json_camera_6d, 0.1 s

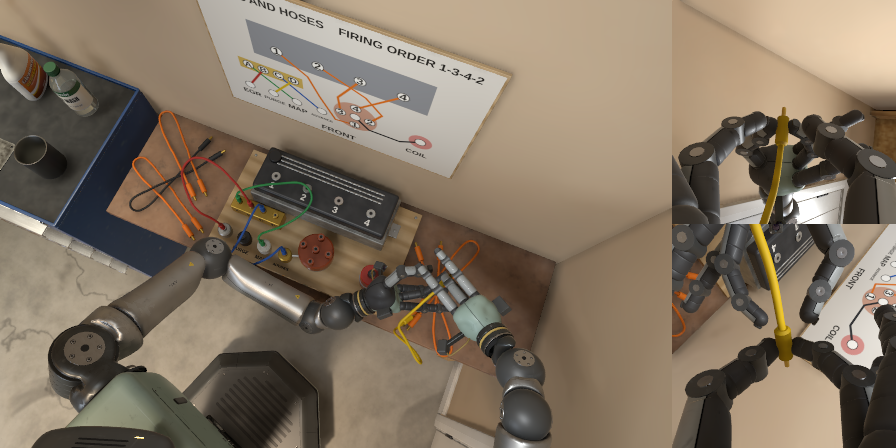R 228 116 970, -32 -55 77, -57 -54 -62, 6, tips 0 -12 144, 23 78 145, 0 12 146, -23 85 143. L 197 109 1003, 83 -40 -39, -56 -54 -63, 29, tips 0 24 145, 23 -102 130, 0 -22 147, -23 -103 129. Base. Camera 1309, 0 -29 -96
{"right": {"position": [0.228, 0.116, 0.970], "rotation": [-0.756, 0.639, 0.140, -0.571, -0.539, -0.620], "gripper": 0.006, "thumb": [0.000, -0.012, 0.144], "index": [0.023, 0.078, 0.145], "middle": [0.000, 0.012, 0.146], "ring": [-0.023, 0.085, 0.143]}, "left": {"position": [0.197, 0.109, 1.003], "rotation": [-0.040, -0.741, 0.671, -0.559, -0.540, -0.629], "gripper": 0.029, "thumb": [0.000, 0.024, 0.145], "index": [0.023, -0.102, 0.130], "middle": [0.000, -0.022, 0.147], "ring": [-0.023, -0.103, 0.129]}, "base": [0.000, 0.000, 0.000]}

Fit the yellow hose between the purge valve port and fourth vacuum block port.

{"right": {"position": [0.228, 0.116, 0.970], "rotation": [-0.756, 0.639, 0.140, -0.571, -0.539, -0.620], "gripper": 0.000, "thumb": [0.000, 0.008, 0.134], "index": [0.023, 0.078, 0.146], "middle": [0.000, -0.018, 0.129], "ring": [-0.023, 0.089, 0.140]}, "left": {"position": [0.196, 0.113, 1.000], "rotation": [-0.031, -0.753, 0.658, -0.559, -0.532, -0.635], "gripper": 0.028, "thumb": [0.000, 0.025, 0.145], "index": [0.023, -0.102, 0.129], "middle": [0.000, -0.022, 0.147], "ring": [-0.023, -0.102, 0.129]}, "base": [0.000, 0.000, 0.000]}
